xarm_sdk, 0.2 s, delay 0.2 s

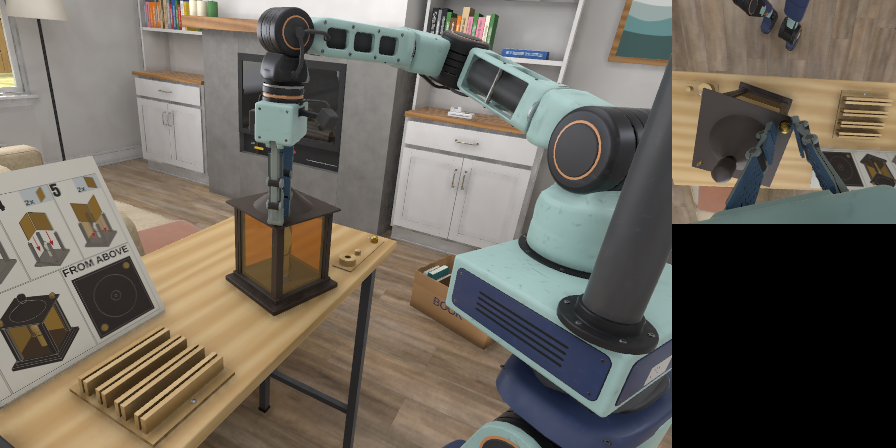R 393 282 1006, 1 1 -100, -74 67 0, 28. Base. Camera -228 571 1277, 77 -51 -39, -52 -85 8
arm.set_servo_cartesian([392.7, 281.5, 1006.2, -180.0, 0.5, -132.0])
arm.set_gripper_position(175)
base.move(0.0, 0.0, 0.0)

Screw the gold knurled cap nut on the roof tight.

arm.set_servo_cartesian([392.6, 281.6, 1006.5, -179.9, 0.5, -132.1])
arm.set_gripper_position(72)
base.move(-0.2, 0.1, 0.0)
